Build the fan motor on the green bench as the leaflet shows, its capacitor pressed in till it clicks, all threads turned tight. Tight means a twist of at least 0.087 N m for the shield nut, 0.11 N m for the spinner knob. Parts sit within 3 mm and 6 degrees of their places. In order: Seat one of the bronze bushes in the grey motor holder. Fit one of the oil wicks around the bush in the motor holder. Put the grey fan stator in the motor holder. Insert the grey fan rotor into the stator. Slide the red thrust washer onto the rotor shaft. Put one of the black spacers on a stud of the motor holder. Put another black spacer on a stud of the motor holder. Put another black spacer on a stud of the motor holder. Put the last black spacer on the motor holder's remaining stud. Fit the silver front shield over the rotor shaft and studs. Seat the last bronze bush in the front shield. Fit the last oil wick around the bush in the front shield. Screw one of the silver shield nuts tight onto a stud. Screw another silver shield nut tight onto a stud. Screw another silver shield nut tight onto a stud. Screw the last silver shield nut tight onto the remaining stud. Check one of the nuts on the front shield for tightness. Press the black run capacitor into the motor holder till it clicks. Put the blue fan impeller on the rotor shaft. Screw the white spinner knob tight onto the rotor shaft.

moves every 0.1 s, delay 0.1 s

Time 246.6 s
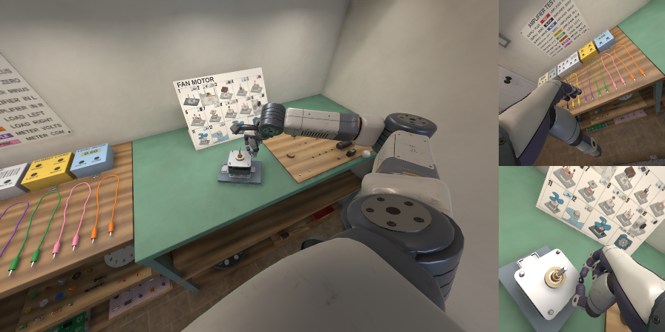C547 R500611373493599493460504591007t516530606i519558608m506545562r490543556l478542551e595562333 L370556238500600500559500419096t515512623i521394624m504394625r487393622l472396602e385549147

R499499501504453505500
R499500501504455504500i499503500m500499502r500499502l500499501
R499500501504455504500e496499504
R498501500503454504500i499501499m500499505r500499504l500499504
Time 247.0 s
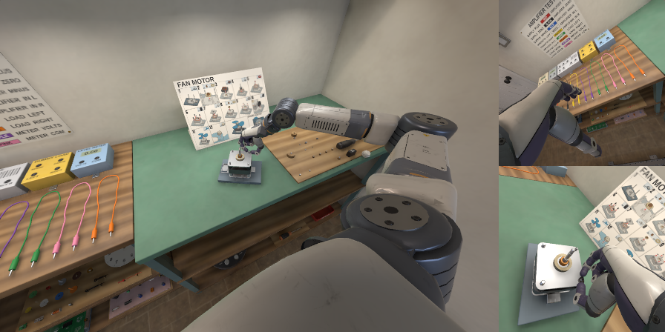C547 R500611373493600493414498551005t516533606i519560609m506545563r490542556l478542551e599560330 L370556238500600500559500419096t515512623i521394624m504394625r487393622l472396602e385549147

R498500500503453505500t501500500m500499506r500500504
R498501499503456504500i500499499m500499507r500500504l501499503
R499500500502471503500t501501500m500500505r500500503l500500502
Rm500500503
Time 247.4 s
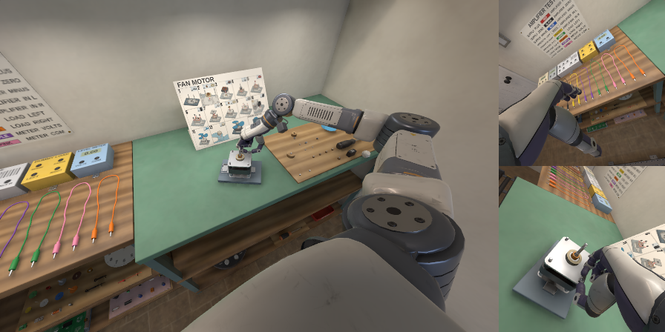C547 R500612373492599493400492495005t517532607i518561608m506544569r490541561l478540555e593563334 L370556238500600500559500419096t515512623i521394624m504394625r487393622l472396602e385549147

Rr500500502l500500502
hold
hold
Rt500500499i500495500m500500502r500499503l501499502
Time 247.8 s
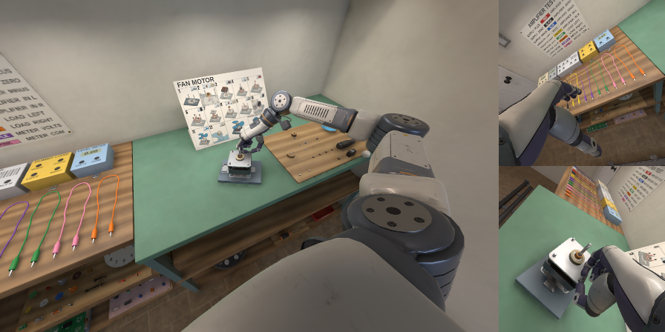C547 R500612373492599493402491484005t517532607i518561608m506543572r490541563l478540557e591564335 L370556238500600500559500419096t515512623i521394624m504394625r487393622l472396602e385549147

Rl501499502
R500500499500501500500i500495500
R500500499500502500500i501495500
R500500500500506500500t500502499i500498499
